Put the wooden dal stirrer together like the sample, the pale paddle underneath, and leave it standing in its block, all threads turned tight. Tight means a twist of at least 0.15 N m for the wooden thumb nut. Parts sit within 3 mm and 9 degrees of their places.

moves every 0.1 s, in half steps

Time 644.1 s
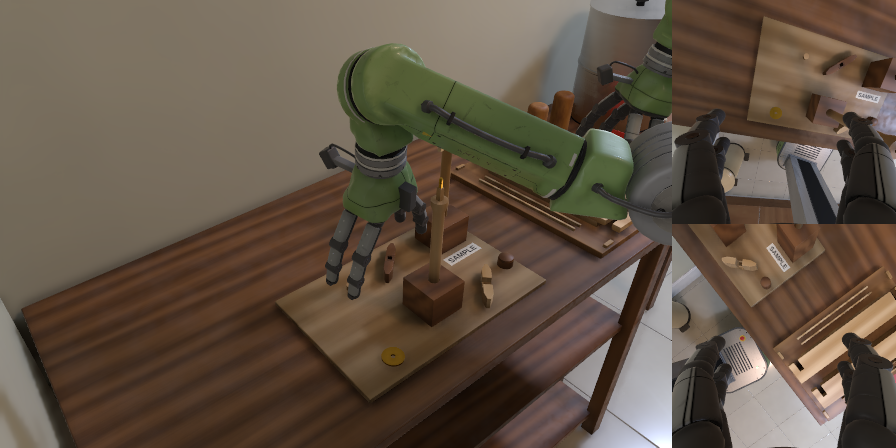C536 R608620456471596502498498600126t518426647i518574647m482574647r482426647e684590411 L510621397499599515566490575126t518574647i518426647m482426647r482574647e582577366

R503498500 L503498500
B500503500
B499511500
B497522500
B495533500
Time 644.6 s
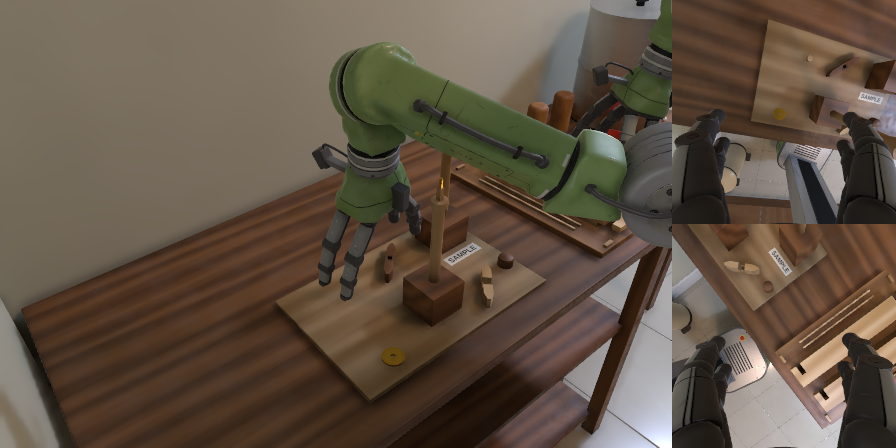C536 R605620453470595501498498600126t518426647i518574647m482574647r482426647e680590409 L506620395498599514566490575126t518574647i518426647m482426647r482574647e578577364

B494543500
B494550500
B493555500
B493557500
R503500500 L503498500 B493557499
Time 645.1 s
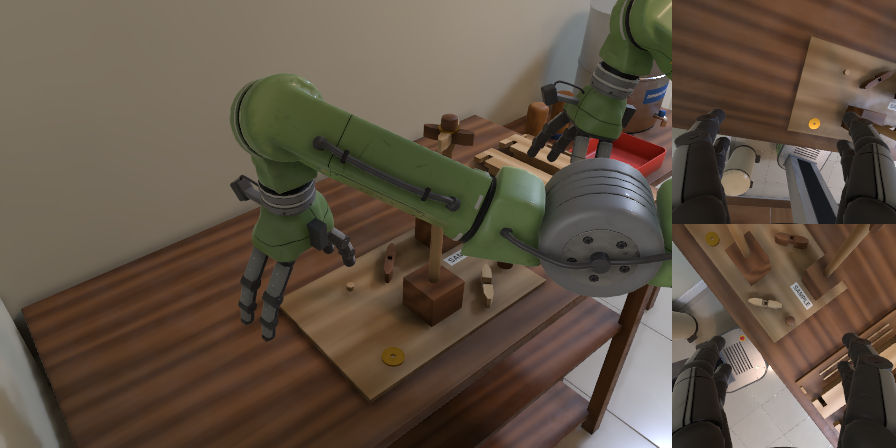C536 R580620438471596502498498600126t518426647i518574647m482574647r482426647e658590395 L481621379499599515566490575126t518574647i518426647m482426647r482574647e556577350

B493554499
B494549500
B495543500
B496535500
B496524500
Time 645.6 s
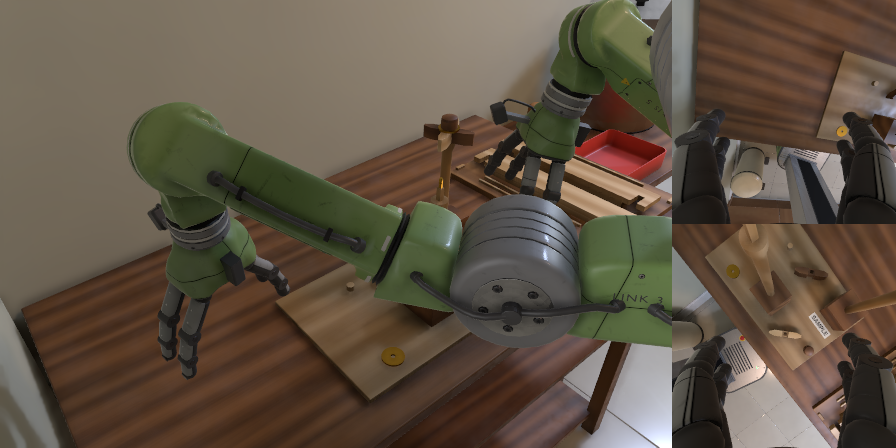C536 R561620425471596502498497600126t518426647i518574647m482574647r482426647e637590382 L462621367499599515566489575126t518574647i518426647m482426647r482574647e536577337

B498512500
hold
hold
hold
hold
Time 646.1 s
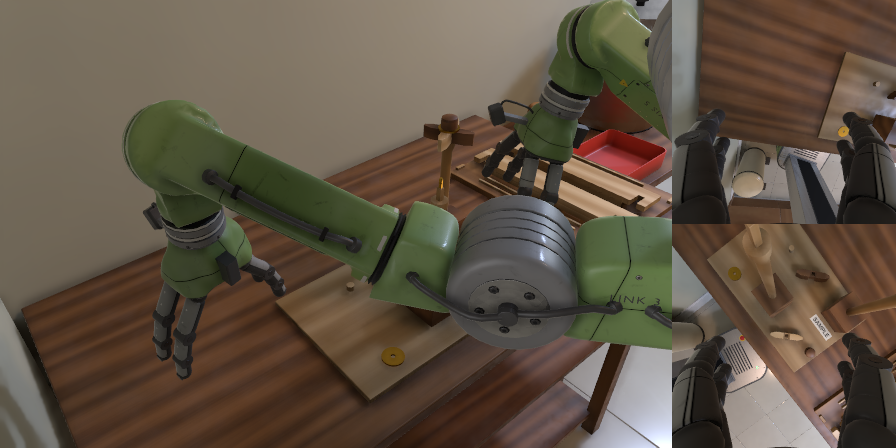C536 R561620425471596501498498600126t518426647i518574647m482574647r482426647e635590380 L462620367499599514566490574126t518574647i518426647m482426647r482574647e533577335

hold
hold
hold
hold
hold
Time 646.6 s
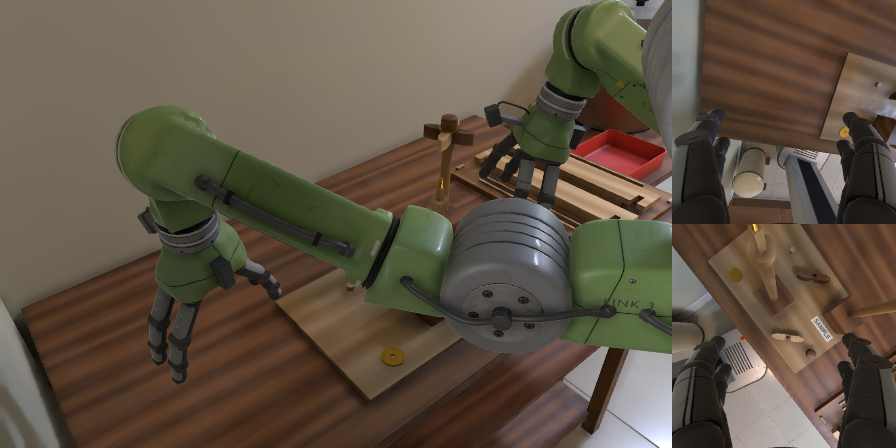C536 R560620424471596502498498600126t518426647i518574647m482574647r482426647e635590380 L461621366499599515566490575126t518574647i518426647m482426647r482574647e533577335

R501526504498504507500t500503500i500497500m500497500r500503500 L495508518
R497556506498508516500t500509500i500491500m500491500r500509500 L483520538
R496592507499514528500t500507501i500496501m500496501r500504501 L476528553
R495608510500516538500t500511503i500483504m500483504r500517504 L473528556
R500612508500516541500t500500499i500498499m500498499r500502499 L480522543
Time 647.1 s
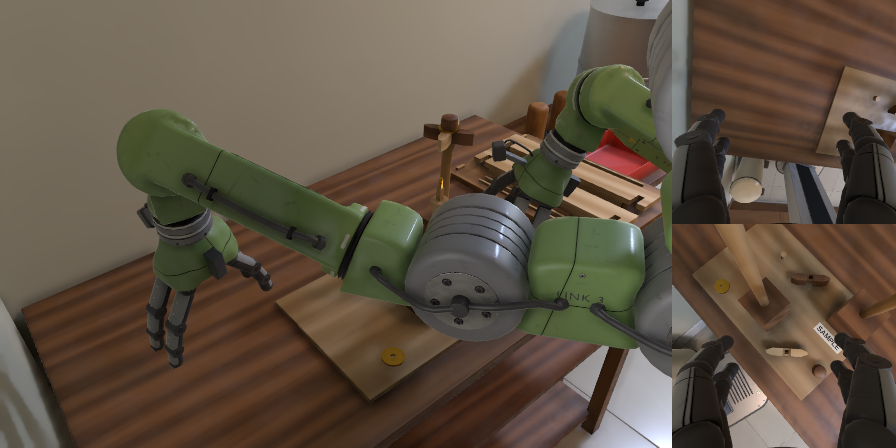C536 R558640427452588504508500600108t518437649i518562649m482562649r482438649e643600375 L456627378500599514566489574126t518574647i518426647m482426647r482574647e527579340

R503596506502516540500t500500498 L491514528
R504568502503512530500t500498498i500503497m500503497r500497497 L498504513
R504542499504506518500t500503501i500495501m500495501r500505501
R501518499t500515502i500477502m500477502r500523502
R501508499500502503500t500501500i500501500m500501500r500499500
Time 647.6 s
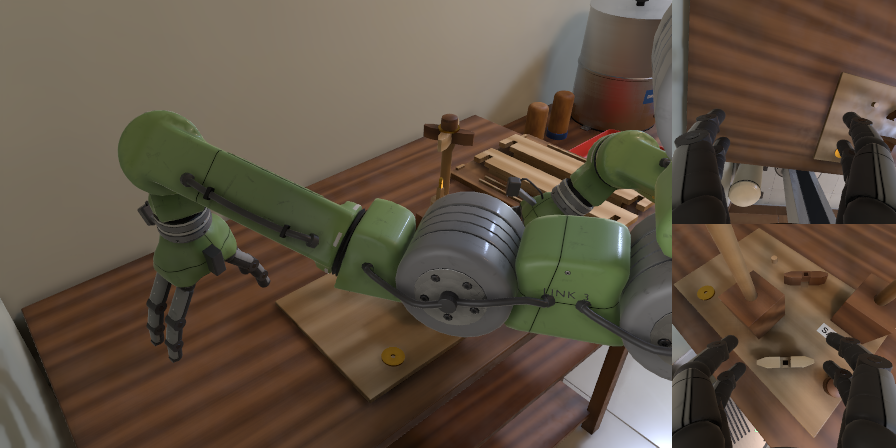C536 R557653427438578509514500599091t518444648i518551649m482551649r482449649e651606367 L455628380499599515566490574126t518574647i518426647m482426647r482574647e525580341

hold
hold
hold
hold
R504496499
L506496497
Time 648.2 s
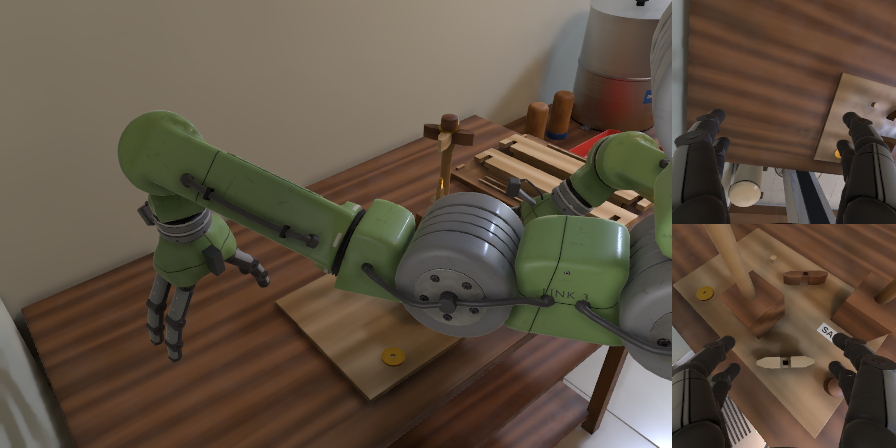C536 R558653427438578509515500599109t518437647i518563647m482563647r482437647e652606367 L455628380499599515566490574126t518574647i518426647m482426647r482574647e525580341

hold
hold
hold
R494514500t500505500i500496500m500496500r500504500
R489528503t500510500i500490500m500490500r500509500
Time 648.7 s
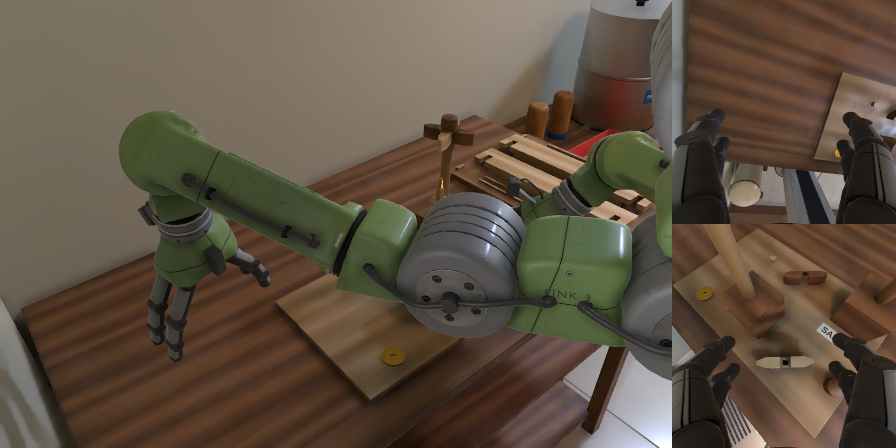C536 R557654427438578509515500599108t518438647i518562647m482562647r482438647e651606367 L455628380499599515566490574126t518574647i518426647m482426647r482574647e525580341

R489534503t500511500i500489500m500489500r500511500 L501498499
R496532501t500508500i500489500m500489500r500511500
R500526500t500505500i500496500m500496500r500504500
R501518499t500503500i500496500m500496500r500504500
Rt500498500i500492500m500491500r500509500
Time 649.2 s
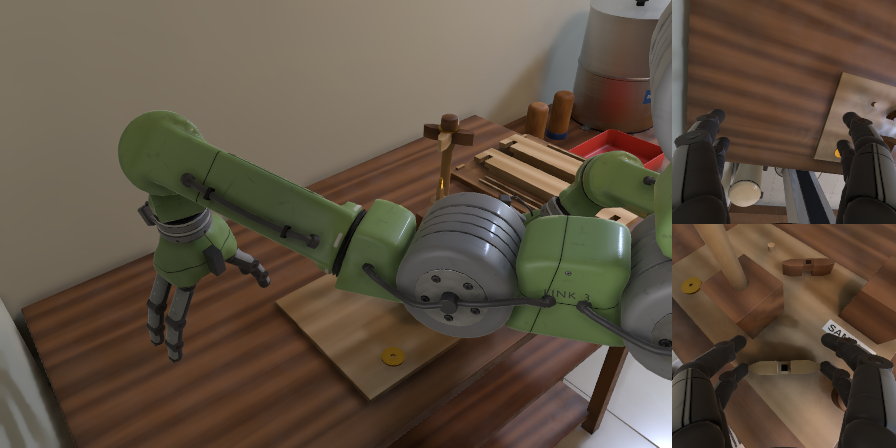C536 R555661428438578509515500599083t518451647i518550647m482551647r482449647e650608369 L455628380499599515566490574126t518574647i518426647m482426647r482574647e525580341

Rt500508500i500477498m500476498r500524498
R503500500t500519499i500465494m500462494r500538494
Rt500516499i500474495m500466495r500534495
Rt500493500i500519501m500499500r500501500
Rr500502500
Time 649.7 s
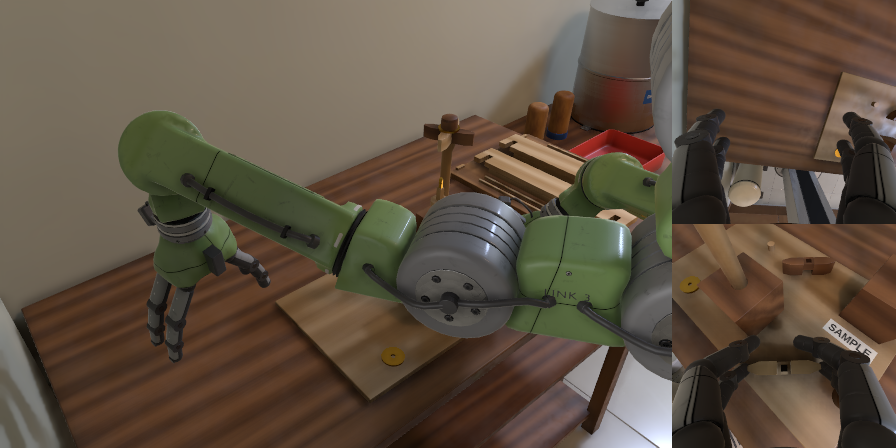C536 R555662428438578509515500599043t518464647i518522644m482549647r482450647e650608369 L455628380499599515566490574126t518574647i518426647m482426647r482574647e525580341

hold
Rm500497500r500504500
R501498499
R501488499m500496500r500505500
R501474499m500495500
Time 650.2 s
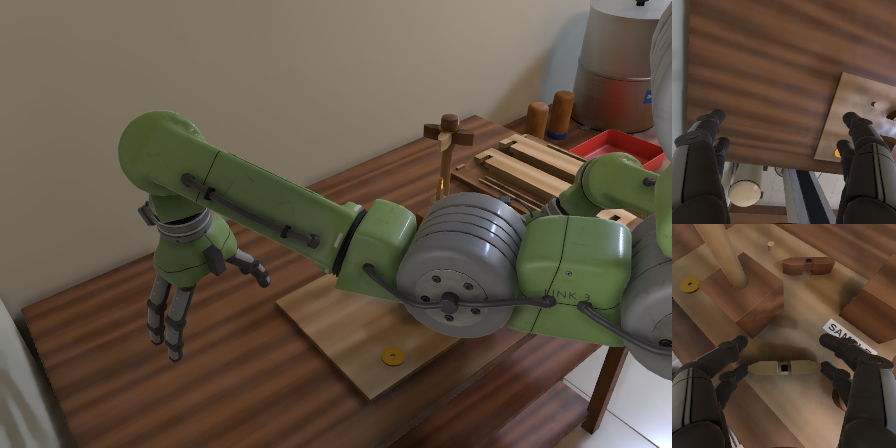C536 R555661428438578509515500599080t518452647i518548646m482551646r482450646e650608369 L455628380499599515566490574126t518574647i518426647m482426647r482574647e525580341

R501454499501498501500r500506500
R502438496501498504500m500494500
R496414490501502504500r500507500
R489396483500508503500m500493500
R481388474499518501500
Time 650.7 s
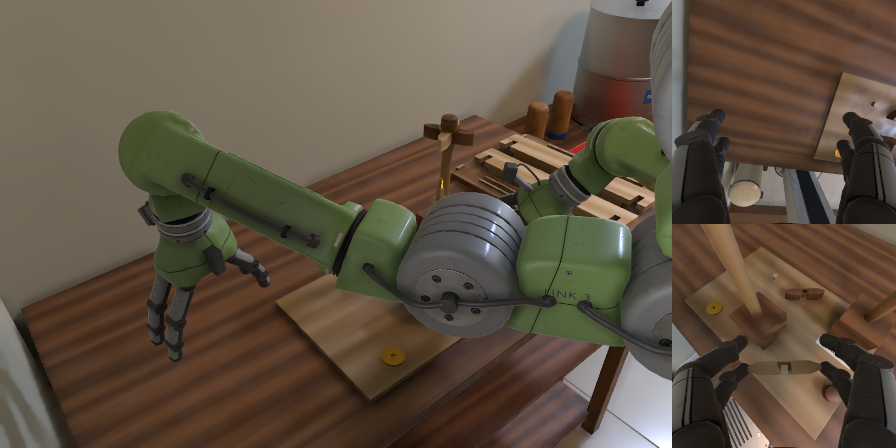C536 R554643426436576511517500599080t518452647i518548646m482550646r482450646e651604368 L455628380499599515566490574126t518574647i518426647m482426647r482574647e525580341

R477390467499528499500r500508500
R471390464499540496500m500492501r500508501e481478512
R466392464497548494500e458474520 Le500502500
R458396468496554493500r500509501
R454396472494558494500m500491500
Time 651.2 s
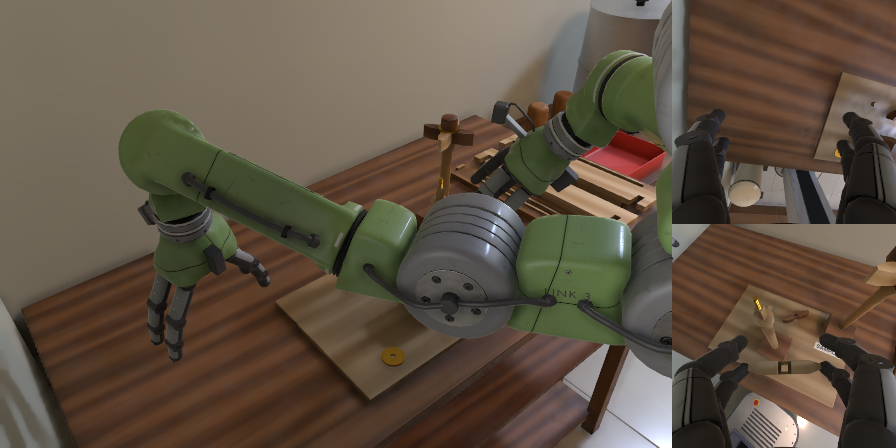C536 R546615418447579531551500586080t518452647i518548646m482550647r482450647e643597371 L455628380499599515566490575126t518574647i518426647m482426647r482574647e525580341

R454406480497554497500r500509500
R458418488501548501500m500490500r500509500
R470442495503536503500r500510500
R484464501503524506500m500489500
R496484504
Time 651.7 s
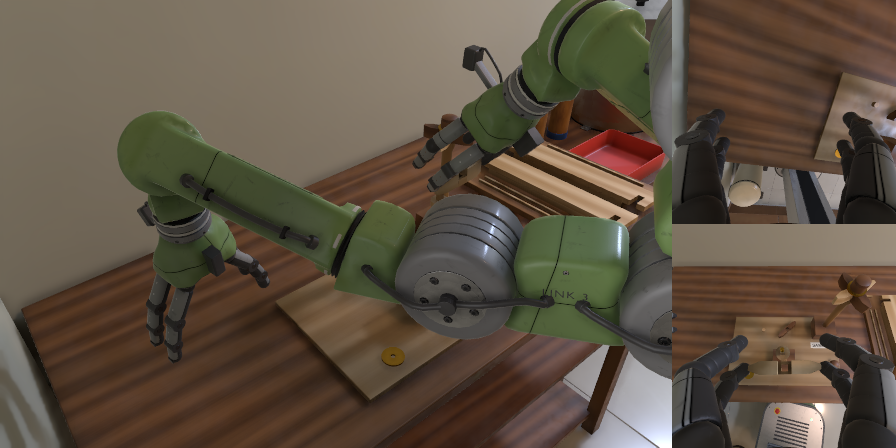C536 R536597416462578549579500561080t518452647i518548646m482550647r482450647e625587373 L455628380499599515566490574126t518574647i518426647m482426647r482574647e526580341

R500494500501504501500m500489499r500511499
Rm500488499
hold
Rr500512500
Rm500488500
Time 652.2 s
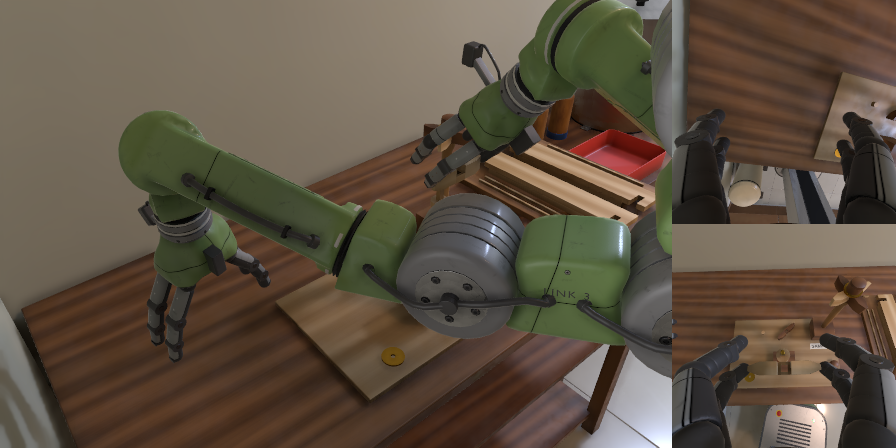C536 R536596416463578550580500560080t518452647i518548646m482549646r482450646e625587373 L455628380499599515566490574126t518574647i518426647m482426647r482574647e525580341

hold
Rm500487500r500513500
hold
Rr500514500
Rm500486500
R500498503
R497498508r500515500
R491500514
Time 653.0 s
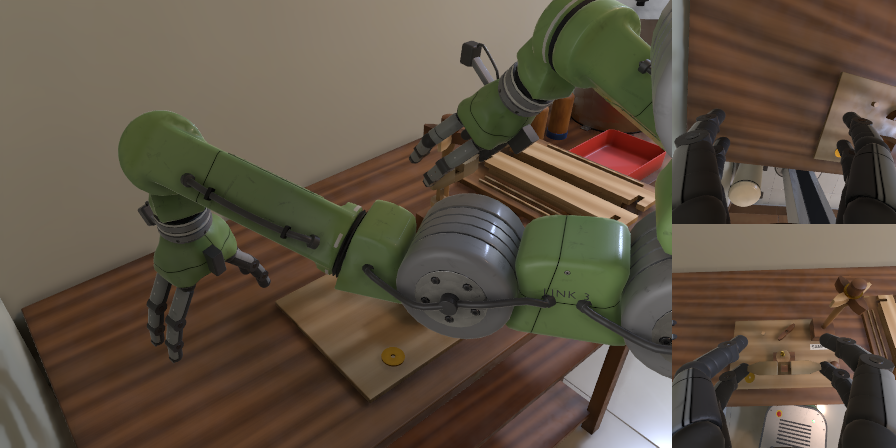C536 R535596417463578550580500560080t518452647i518548646m482549646r482450646e624587373 L455628380499599515566490574126t518574647i518426647m482426647r482574647e525580341

R487502518m500485500
R488504517r500516500
R491502514
R496504507m500484500
R500504503501498501500
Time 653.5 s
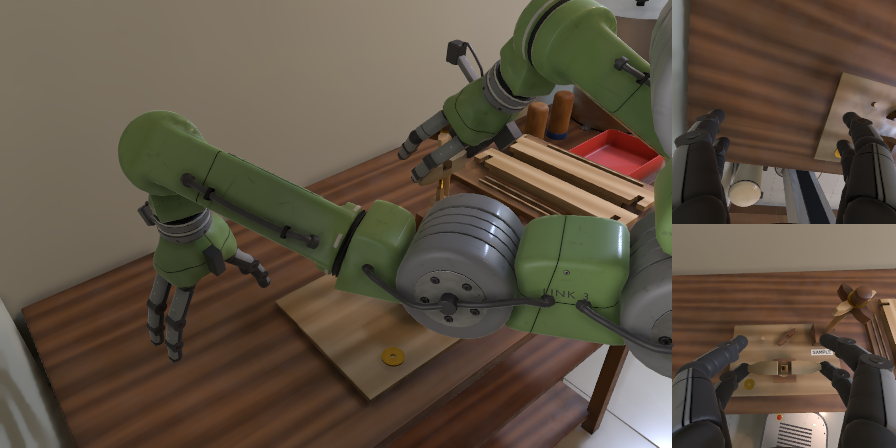C536 R532597421463578550580500560080t518452647i518548646m482550646r482451646e621586375 L455628380499599515566490574126t518574647i518426647m482426647r482574647e525580341

R504504499r500516500
R504504499m500483500r500517500
R503506497
R501508499
R501506499
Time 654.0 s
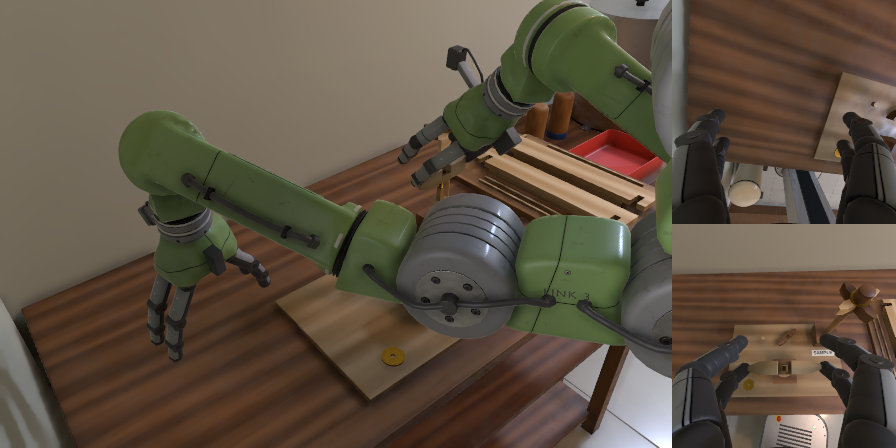C536 R532599421462578550580500561080t518452647i518548646m482550647r482451647e622587375 L455628380499599515566490574126t518574647i518426647m482426647r482574647e525580341

Rm500482499r500518499
R504500499
hold
Rm500481500
Rm500481499
R501502499r500519498
R501508499r500519499
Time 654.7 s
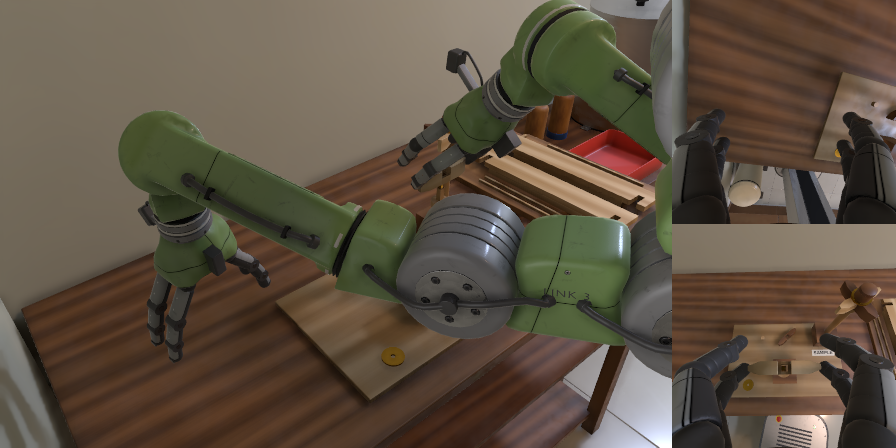C536 R532600421462578550580500560080t518452647i518548646m482549647r482451647e622588375 L455628380499599515566490574126t518574647i518426647m482426647r482574647e525580341

R503516500m500480499
R504522499r500519499
R504524499r500520499
R503526497
R503526500m500479498
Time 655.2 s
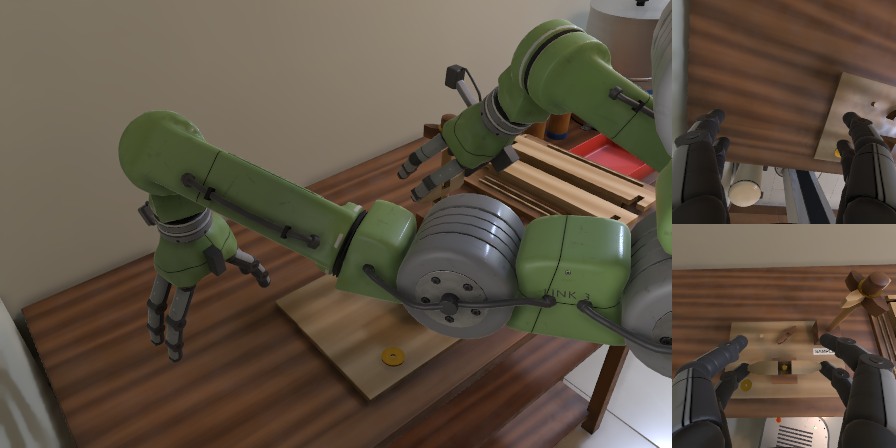C536 R532606421462578550580500560080t518452647i518548646m482549647r482451647e624590374 L455628380499599515566490574126t518574647i518426647m482426647r482574647e525580341

R501516499
R503508500r500520498
Rr500521498
hold
R503500497m500479498
hold
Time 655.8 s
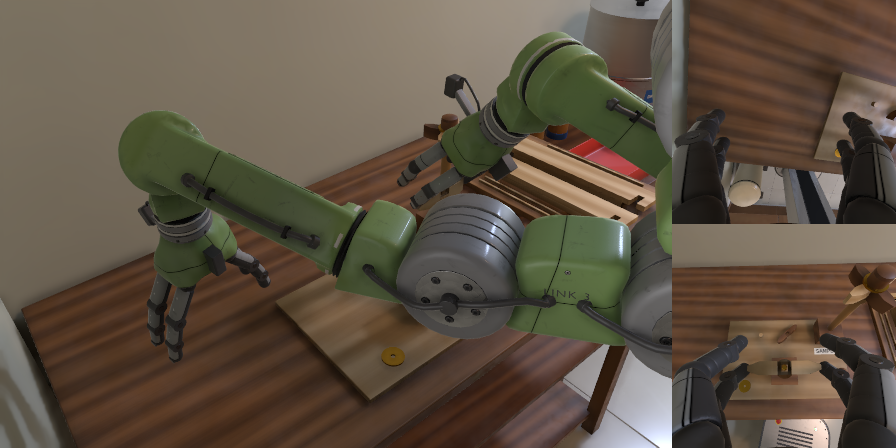C536 R532608421462578550580500560080t518452647i518548646m482549646r482451646e625591374 L455628380499599515566490574126t518574647i518426647m482426647r482574647e525580341

Rm500478498r500522498
Rt500494499i500506500m500485500r500516500
R503498500501500501500t500488500i500512500m500492502r500509502
R503498500503500503500t500487500i500516500m500500504r500501504
Rt500486500i500515500m500505504r500495504
R504500499503500503500t500492500m500508502r500492502
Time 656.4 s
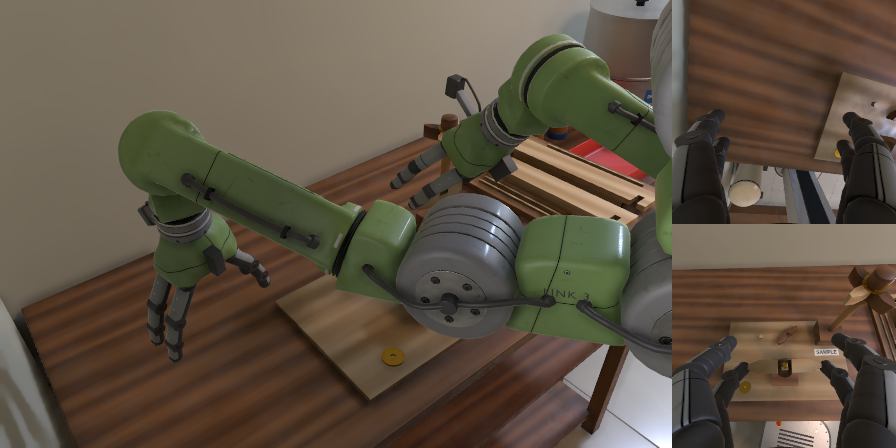C536 R532608421461577551580500561110t518437647i518564647m482552650r482448650e625591374 L455628380499599515566490574126t518574647i518426647m482426647r482574647e525580341

R503498500503500503500t500495500m500511500r500489500
R504492496503500503500t500498500m500512497r500488497
R509482492m500509497r500490497
R512470486m500506497
R516460482r500497498
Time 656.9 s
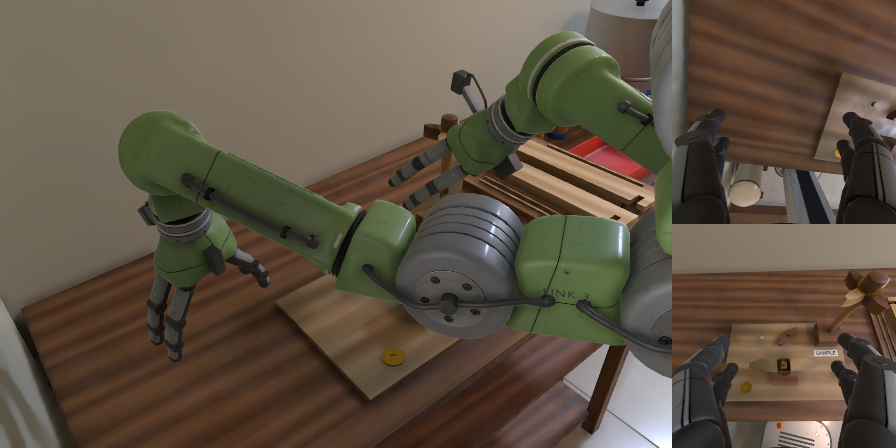C536 R533605420460575552580500561121t518432647i518568646m482566647r482434648e627591373 L455628380499599515566490574126t518574647i518426647m482426647r482574647e525580341

R516460482
R513468485
R510478490r500499500
hold
hold
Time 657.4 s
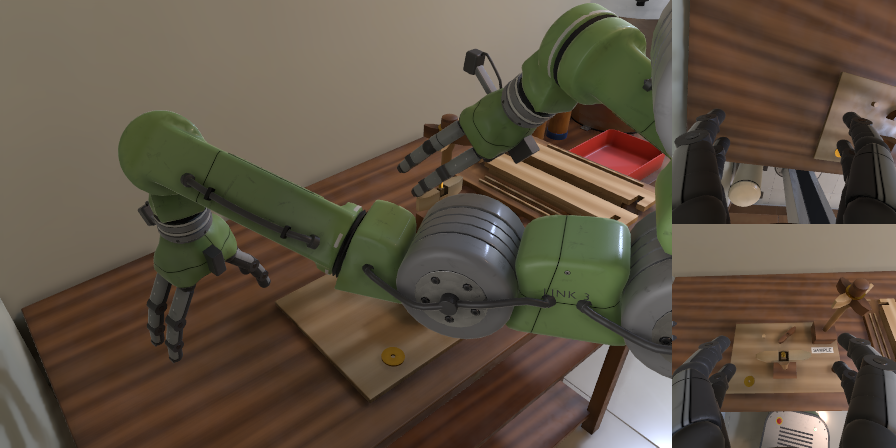C536 R535598417460575552580500561121t518432647i518568646m482568647r482432647e627589372 L455628380499599515566490574126t518574647i518426647m482426647r482574647e525580341

hold
hold
R484506515492496494500t500503500i500497500m500497500r500503500
R464518532483488485500t500505500i500495500m500495500r500505500
R443536554481478483500t500502500i500498500m500498500r500501500
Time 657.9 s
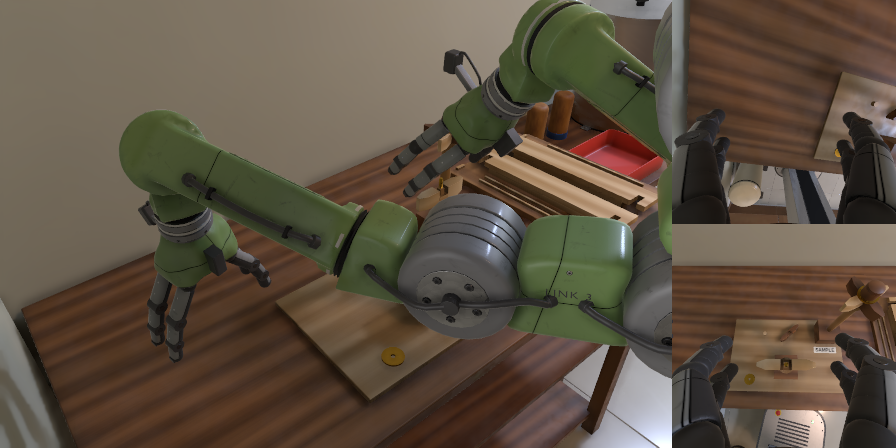C536 R530601421462581545576500565113t518435647i518565647m482564647r482436647e622587375 L455628380499599515566490574126t518574647i518426647m482426647r482574647e525580341

R435554568481468483500t500507501i500488502m500489502r500511502
R439568575485460484500t500499500i500499500m500499500r500501500e440488559
R447580572489454488500t500502501i500494501m500494501r500506501e452500560 Le499502501
R463594566494452494500t500509501i500485501m500486501r500515501
R476600556499452501500t500500499i500503499m500503499r500498499
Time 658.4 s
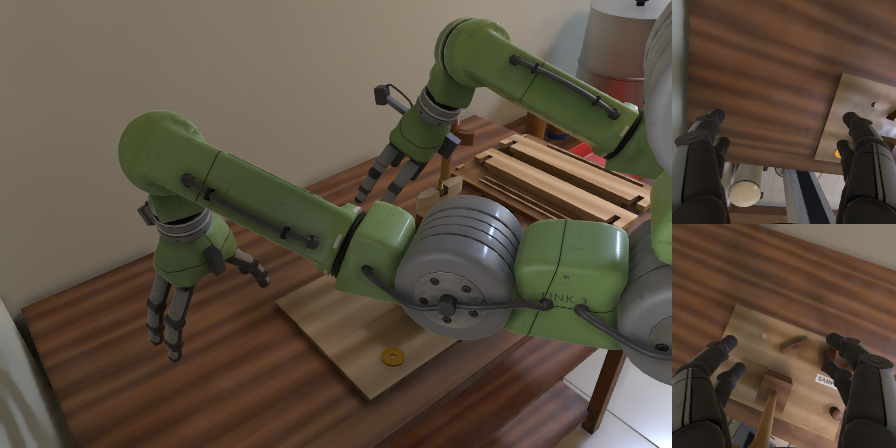C536 R516622439461590521547500588094t518442648i518552648m482553648r482447648e608584390 L455628380499599515566490574126t518574647i518426647m482426647r482574647e526580341

R492612544503454506500
R505616534504458510500
R512610522504468513500r500495499
R515594513504478516500
R513570505504486513500
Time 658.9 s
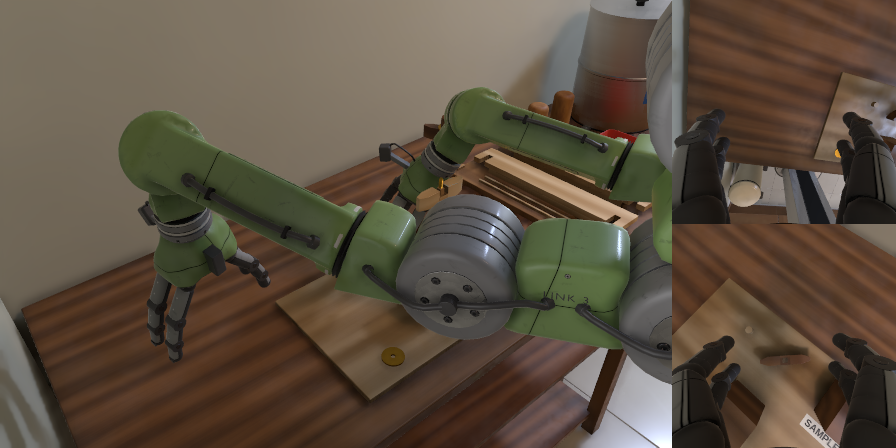C536 R516649445449585510520501598110t518437646i518563646m482562647r482437647e611593395 L455628380499599515566490574126t518574647i518426647m482426647r482574647e526580341

R510544502503492509500
R506518497
R506506497
R503500497501500501500
R503500500
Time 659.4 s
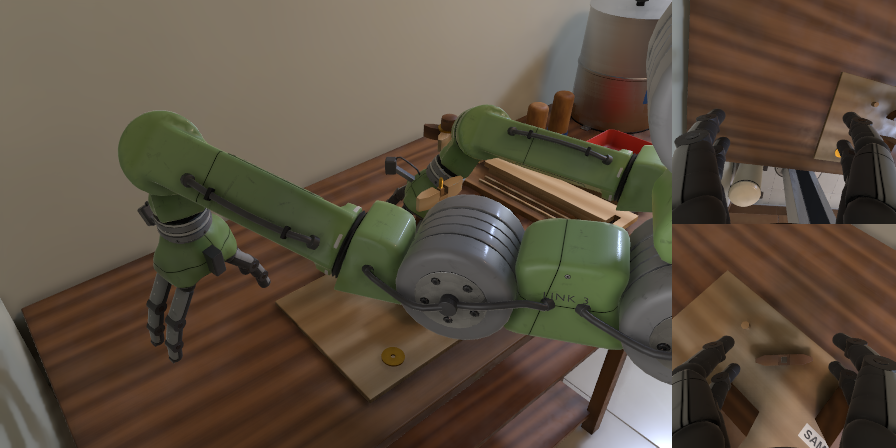C536 R517653445446584510518500598110t518437646i518563646m482562647r482437647e614596394 L455628380499599515566490574126t518574647i518426647m482426647r482574647e525580341

hold
hold
hold
R494512500t500507500i500494500m500494500r500506500
R489528500500498500500t500513500i500488500m500489500r500511500
R489536500t500512500i500488500m500488500r500512500
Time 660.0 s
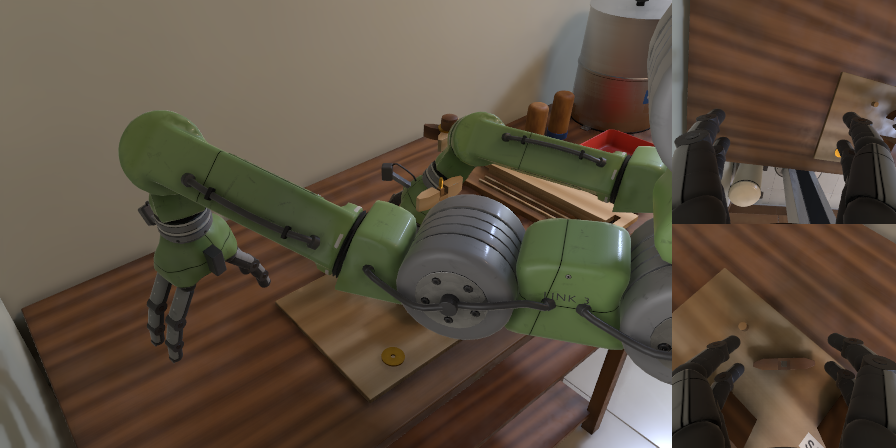C536 R515657445446584509517500599093t518446646i518555646m482555646r482445647e612595395 L455628380499599515566490574126t518574647i518426647m482426647r482574647e525580341

R494536500t500507500i500495500m500495500r500505500
R497526500t500504500i500495500m500495500r500505500
R501518499t500496500i500493500m500493500r500506500
Rt500504501i500480499m500480499r500520499
Rt500516500i500468496m500466496r500534496
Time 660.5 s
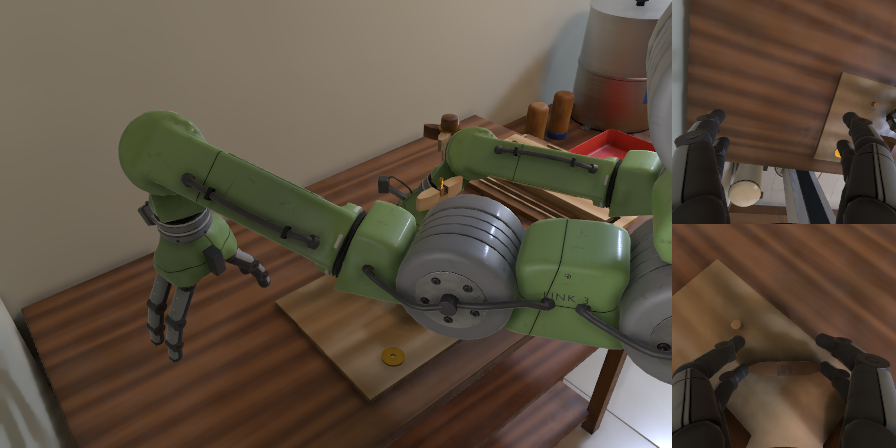C536 R514662446446584509517500599071t518451647i518539646m482549646r482450646e610596396 L455628380499599515566490574126t518574647i518426647m482426647r482574647e526580341

Rt500519500i500470495m500464495r500536495
Rt500495499i500515501m500499500r500501500
Rt500489500r500501500
Rr500502500
Rm500497501
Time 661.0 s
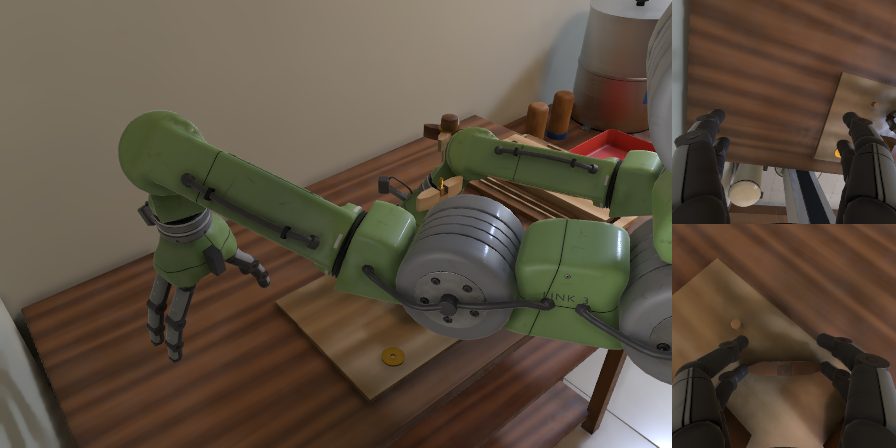C536 R514662445446584509517500599077t518453647i518546647m482551646r482449646e611596396 L455628380499599515566490574126t518574647i518426647m482426647r482574647e525580341

Rm500496501r500504501
R503486500r500505501
R503470500m500495500
R501446501500504494500r500505500
R500426500497506489500m500494500r500506500
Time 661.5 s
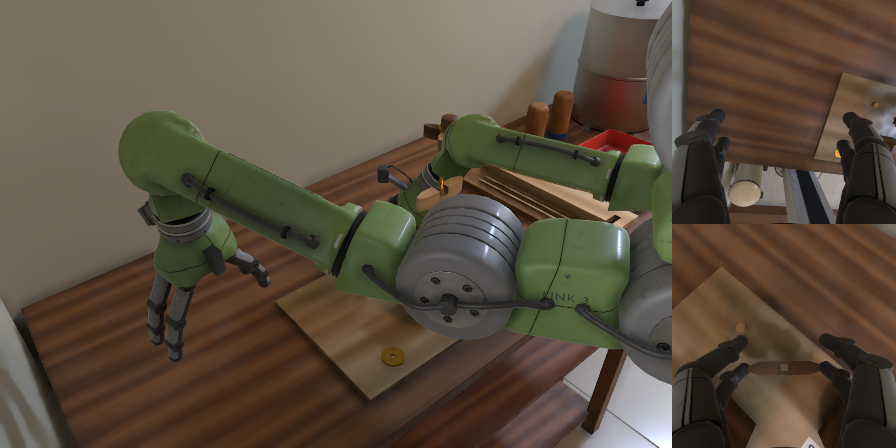C536 R514655446448585510519500598079t518452647i518547647m482550647r482450647e611595396 L455628380499599515566490574126t518574647i518426647m482426647r482574647e525580341

R500400500496506482500m500494500
R501382501496504479500m500493500r500507500
R506370503496498482500
R514372498496492484500m500492500
R521372491497482489500r500508500e484444515
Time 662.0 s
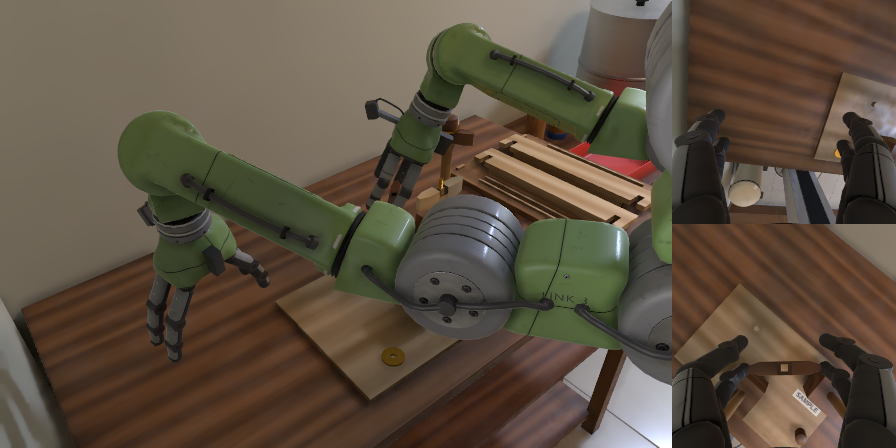C536 R516625445461592507517500599079t518452647i518548647m482550647r482450647e604581399 L455628380499599515566490575126t518574647i518426647m482426647r482574647e525580341

R527376482499474493500e490452512
R536380471499464499500m500491500
R545392457500454503500r500509500
R555412436498440510500r500509499
R561434422495432515500m500490500
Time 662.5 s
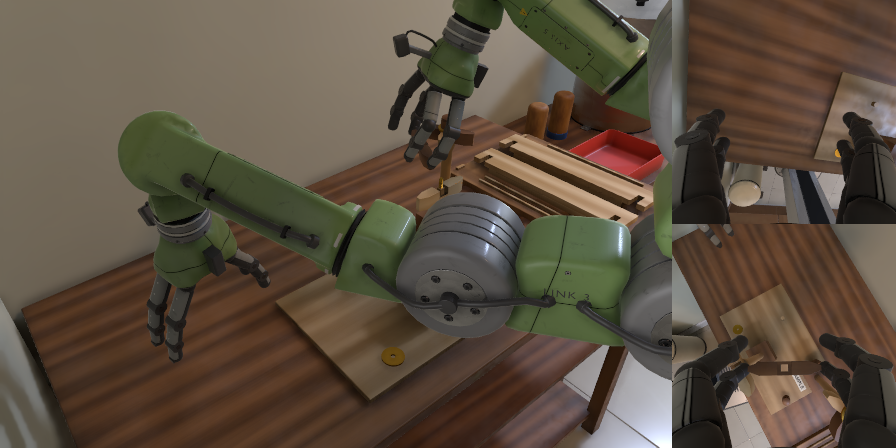C536 R526598434459591491477499597079t518452647i518548647m482550646r482450646e608573398 L455628380499599515566490574126t518574647i518426647m482426647r482574647e526580341

R557466418492432518500r500510499
R547490425490438518500r500510500
R531504448488452514500m500489500
R515506472491468508500r500511500
R506504489496484504500m500488500
